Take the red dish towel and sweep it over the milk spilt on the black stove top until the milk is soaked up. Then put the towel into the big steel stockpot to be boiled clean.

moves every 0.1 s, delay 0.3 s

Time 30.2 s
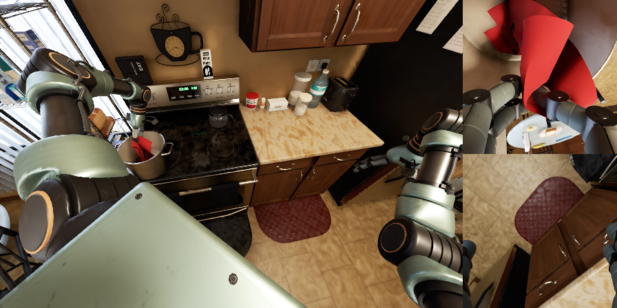C550 R633621324500600500417500556126t500425646i512574647m488574647e591589263 L384637382468590470524477406000t500501640i512492645m488492645e406540335 E534550

L500526501506502495500
L500514502
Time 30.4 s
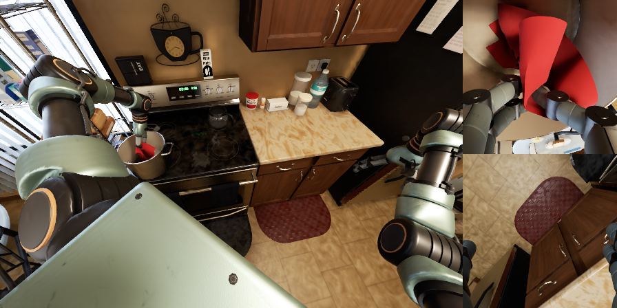C550 R633621324500600500417500556126t500425646i512574647m488574647e591589263 L385646381471593476520482404000t500501640i512492645m488492645e405543334 E534550

L501506503
hold
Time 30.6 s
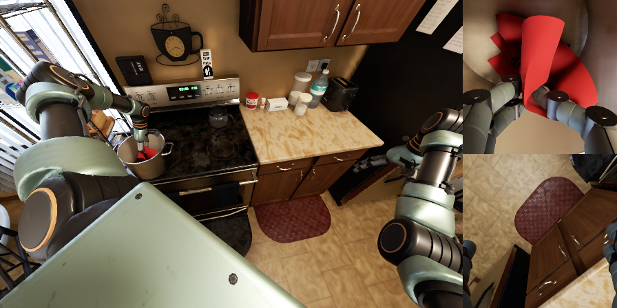C550 R633621324500600500417500556126t500425646i512574647m488574647e591589263 L385652381474595481518485403000t500501640i512492645m488492645e402546333 E534550

hold
hold
